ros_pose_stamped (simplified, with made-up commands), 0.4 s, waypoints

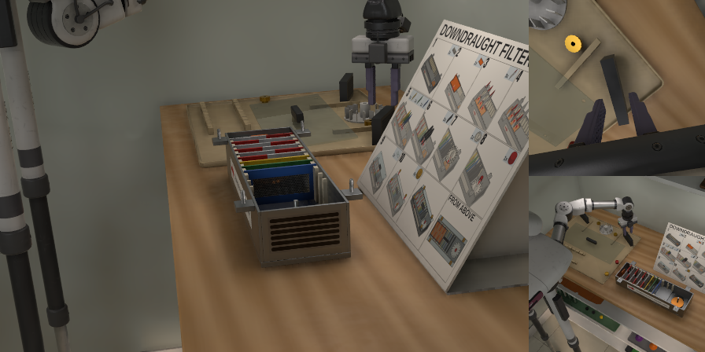R 832 -60 887, -1 0 -100, 85 -52 -1, 34. Base. Camera 393 -1544 1232, 12 94 -30, 99 -15 -6
pose: {position: {x: 0.8324, y: -0.0599, z: 0.8872}, orientation: {x: -0.873, y: -0.488, z: 0.002, w: 0.002}}
gripper: {position: 0.0339}
base: {forward: 0.0000, left: 0.0000, turn_left: 0.000}

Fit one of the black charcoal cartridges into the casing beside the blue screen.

pose: {position: {x: 0.8320, y: -0.0591, z: 0.8553}, orientation: {x: -0.870, y: -0.492, z: 0.004, w: 0.006}}
base: {forward: -0.0001, left: 0.0000, turn_left: 0.000}
